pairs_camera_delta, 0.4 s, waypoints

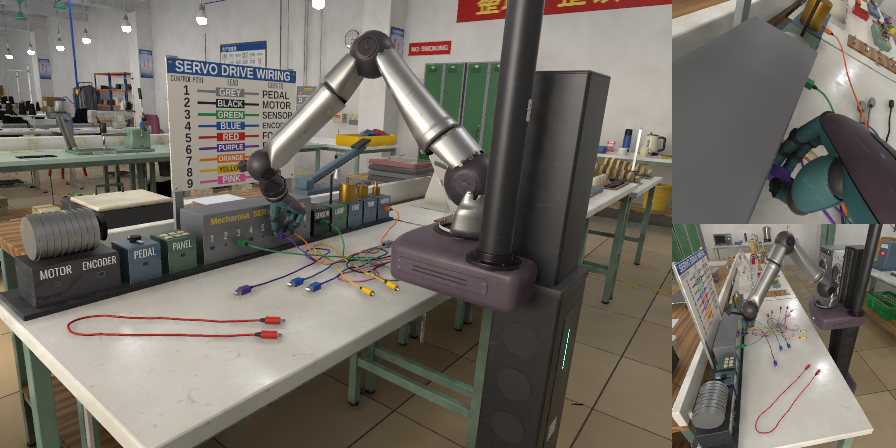R -151 23 1274, -20 90 39, 64 -17 75, 11, tips 14 35 124, 23 60 125, 6 61 125, -10 43 56, -22 42 51. Base. Camera 403, 4 -97 -25

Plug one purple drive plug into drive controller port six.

position x=-4 y=-1 z=+2 rotation rx=+0.0 ry=-0.1 rz=+0.1 grip=-11 thumb thumb_x=+4 thumb_y=+25 thumb_z=-10 index index_x=-2 index_y=-13 index_z=-5 middle middle_x=+0 middle_y=-12 middle_z=-6 ring ring_x=-1 ring_y=-1 ring_z=+0 little little_x=+0 little_y=+0 little_z=+0
